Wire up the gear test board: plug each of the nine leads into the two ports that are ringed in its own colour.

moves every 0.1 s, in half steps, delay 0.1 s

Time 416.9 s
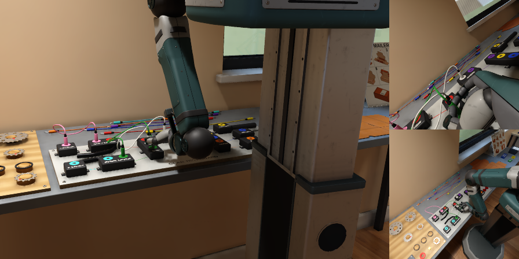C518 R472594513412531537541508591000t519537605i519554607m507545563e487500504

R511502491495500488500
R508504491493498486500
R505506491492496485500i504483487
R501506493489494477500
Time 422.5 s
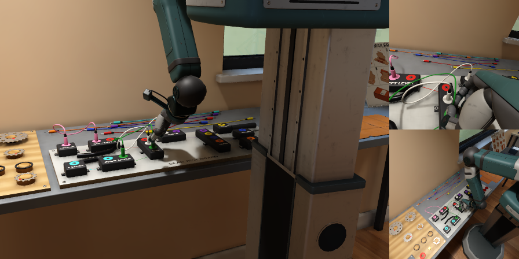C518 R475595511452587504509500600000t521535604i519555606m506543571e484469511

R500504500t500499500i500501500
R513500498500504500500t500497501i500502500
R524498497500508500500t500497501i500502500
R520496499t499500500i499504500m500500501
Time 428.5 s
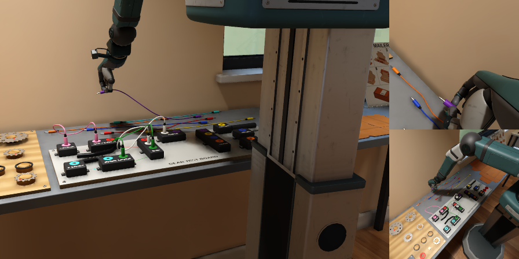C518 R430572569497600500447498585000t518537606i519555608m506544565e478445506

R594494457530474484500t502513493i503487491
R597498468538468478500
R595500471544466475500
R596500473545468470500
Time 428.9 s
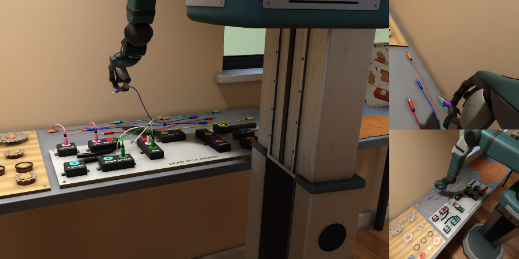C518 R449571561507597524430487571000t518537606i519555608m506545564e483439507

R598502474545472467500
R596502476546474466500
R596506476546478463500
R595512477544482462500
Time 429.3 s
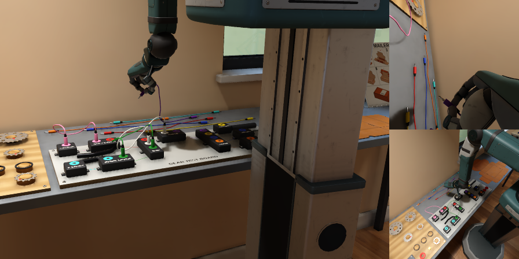C518 R470570557519580557414485550000t518537606i519555608m506545564e489443511

R594532479542486462500
R585552482536492465500
R563570486524496476500
R536576492513500488500
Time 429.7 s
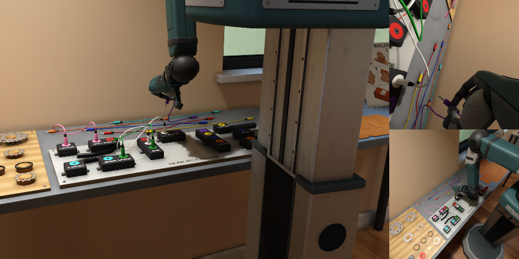C518 R488577553530555578408495539000t519537606i519555608m506545564e495461516

R520566496
R513552498503502497500
R508530499
hold
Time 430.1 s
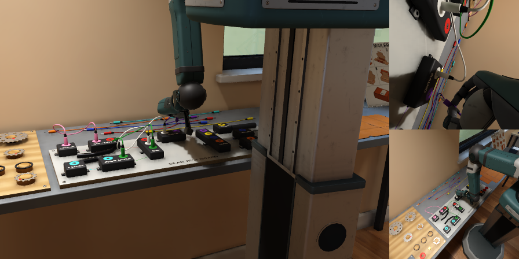C518 R492589553533550580408497539000t519537606i519555608m506545564e497472517

hold
hold
hold
hold
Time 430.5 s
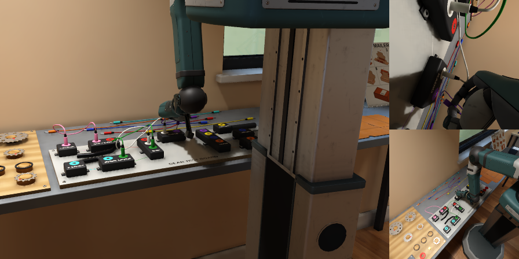C518 R492590553533550580408497539000t519537606i519555608m506545564e497474517

hold
hold
hold
hold
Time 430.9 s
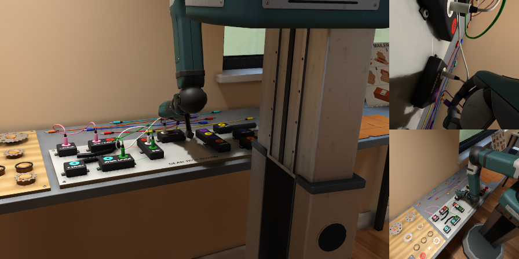C518 R492590553533550580408497539000t519537606i519555608m506545564e497474516

hold
hold
hold
hold
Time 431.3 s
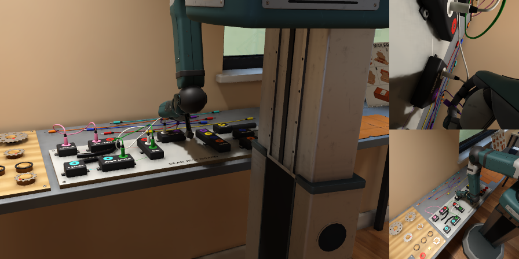C518 R492590553533550580408497539000t519537606i519555608m506545564e497474516

hold
hold
hold
hold
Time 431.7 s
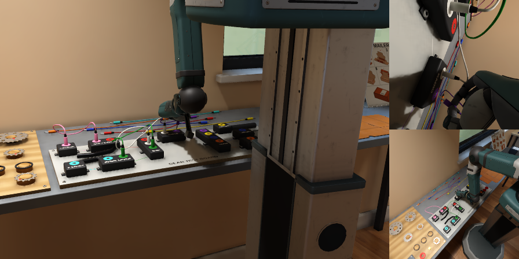C518 R492590553533550580408497539000t519537606i519555608m506545564e497474516

hold
hold
hold
hold
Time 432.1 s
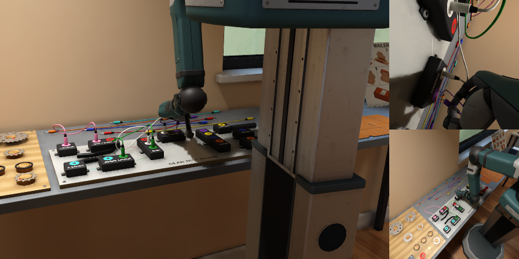C518 R492590553533550580408497539000t519537606i519555608m506545564e497474516

hold
hold
hold
hold
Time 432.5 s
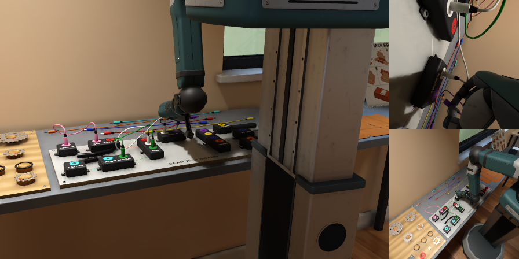C518 R492590553533550580408497539000t519537606i519555608m506545564e497474516

hold
hold
hold
hold
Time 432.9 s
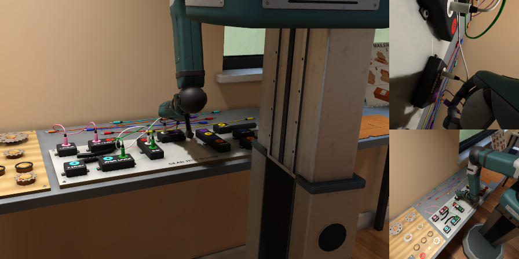C518 R492590553533550580408497539000t519537606i519555608m506545564e497474516

hold
hold
hold
hold
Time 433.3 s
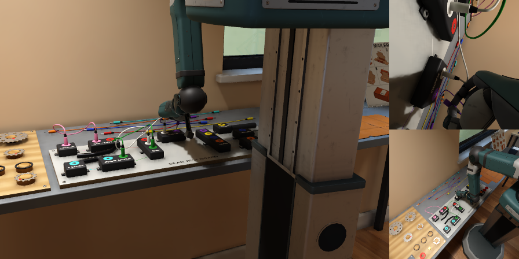C518 R492590553533550580408497539000t519537606i519555608m506545564e497474516

hold
hold
hold
hold
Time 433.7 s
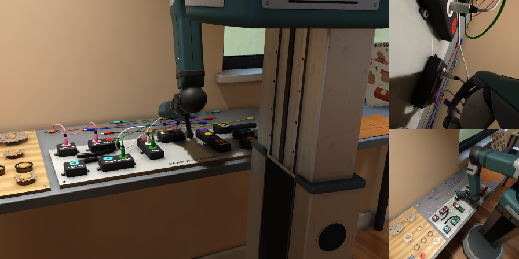C518 R492590553533550580408497539000t519537606i519555608m506545564e497474516

hold
hold
hold
hold
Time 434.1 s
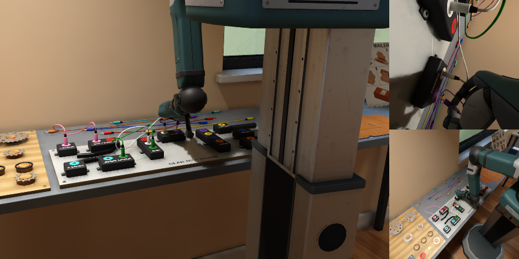C518 R492590553533550580408497539000t519537606i519555608m506545564e497474516

hold
hold
hold
hold
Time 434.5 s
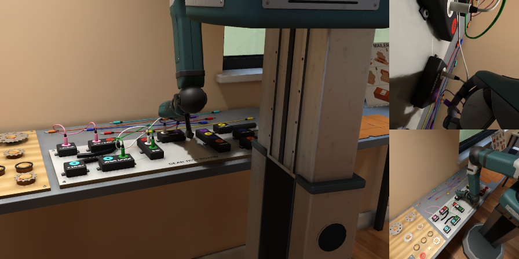C518 R492590553533550580408497539000t519537606i519555608m506545564e497474516

hold
hold
hold
hold
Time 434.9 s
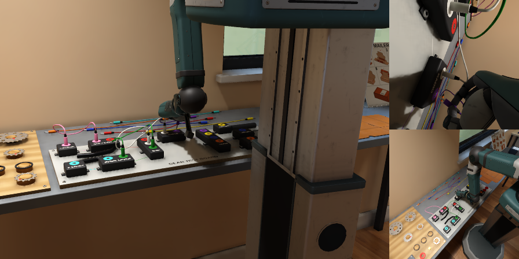C518 R492590553533550580408497539000t519537606i519555608m506545564e497474516

hold
hold
hold
hold
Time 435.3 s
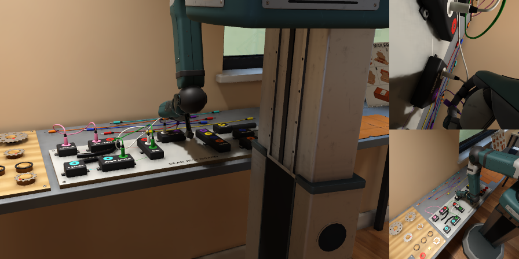C518 R492590553533550580408497539000t519537606i519555608m506545564e497474516

hold
hold
hold
hold
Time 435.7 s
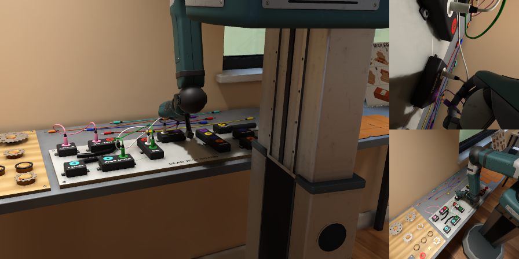C518 R492590553533550580408497539000t519537606i519555608m506545564e497474516

hold
hold
hold
hold
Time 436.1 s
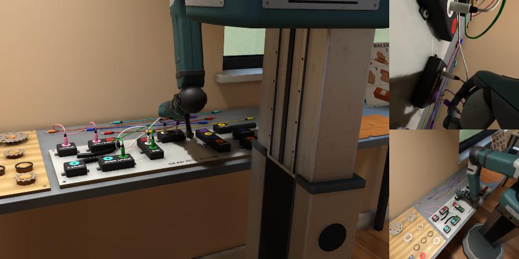C518 R492590553533550580408497539000t519537606i519555608m506545564e497474516

hold
hold
hold
hold
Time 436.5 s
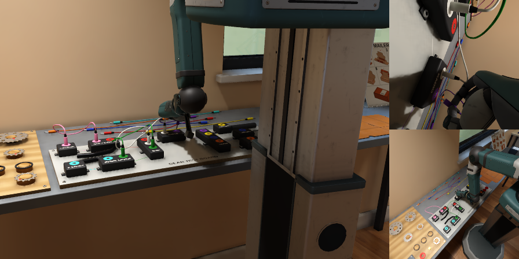C518 R492590553533550580408497539000t519537606i519555608m506545564e497474516

hold
hold
hold
hold
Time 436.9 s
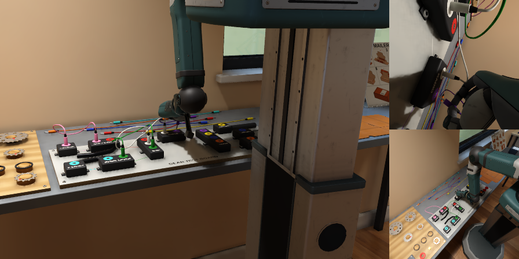C518 R492590553533550580408497539000t519537606i519555608m506545564e497474516

hold
hold
hold
hold
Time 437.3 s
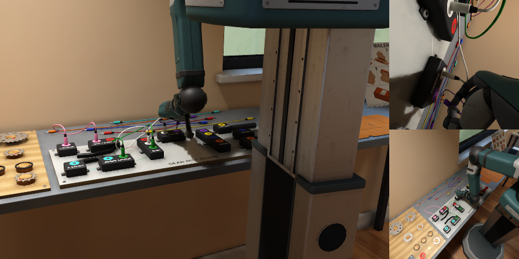C518 R492590553533550580408497539000t519537606i519555608m506545564e497474516

hold
hold
hold
hold
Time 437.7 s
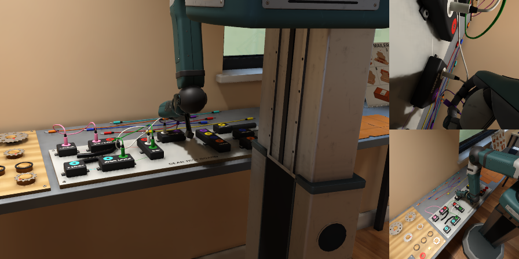C518 R492590553533550580408497539000t519537606i519555608m506545564e497474516

hold
R499506501500500503500
R499512501502502504500
R499512499
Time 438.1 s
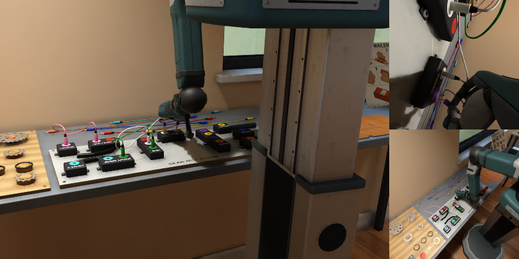C518 R492591553533550580408496540000t519537606i519555608m506545564e497475516

R499506499
R499506499
R499508499
R498506493
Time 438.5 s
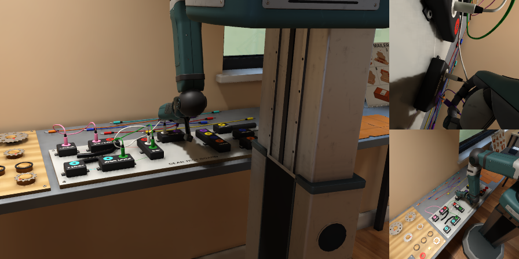C518 R492592553532550580408495540000t518537606i519555608m506545564e497476516

R496504489499498499500
R496506486
R496506486501498499500
R496508486501498499500
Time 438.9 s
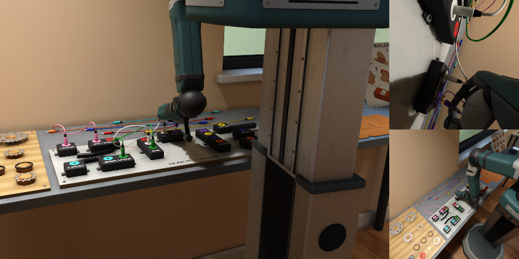C518 R491592552532550580408495539000t517537606i519555608m506545564e496476516

R498510485499498499500
R498510485
R498512487497500500500
R499510492490502502500
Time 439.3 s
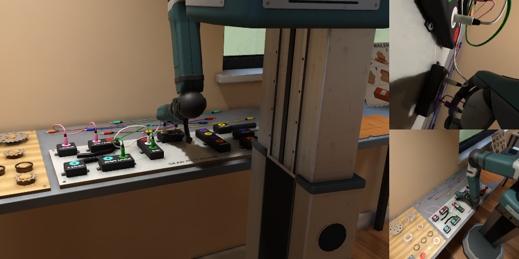C518 R490592550531550581408495538000t517537606i519556608m506545564e496477515

R502510494482506505500
R503510500475510510500
R503508503474512512500
R503508500489506504500
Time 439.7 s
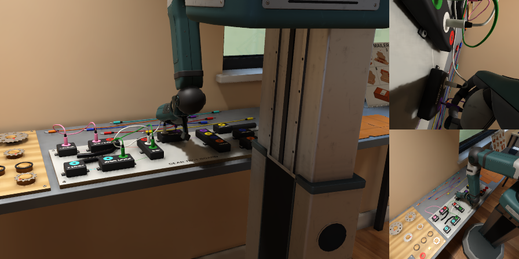C518 R490593549531560574410495542000t517537605i518556608m506545564e496473516

R501508496504496496500
R500508497503498497500
R500502503493504502500
R502502504492504503500
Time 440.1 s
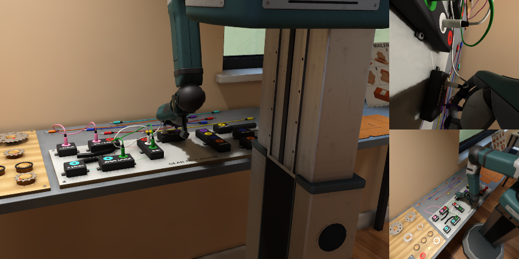C518 R490594549531563571410495544000t517537606i519556608m506545564e496471516

R501502501
hold
hold
R500502497504496496500
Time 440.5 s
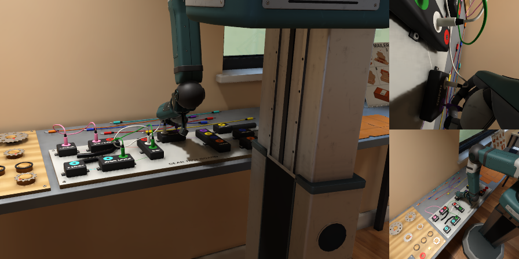C518 R491594549532566568411496546000t517537606i519556608m506545564e496471516

R500504497507494493500t502514493i503485491m500500499
R501504499497500497500
R504506501489506504500
R503506500496502502500
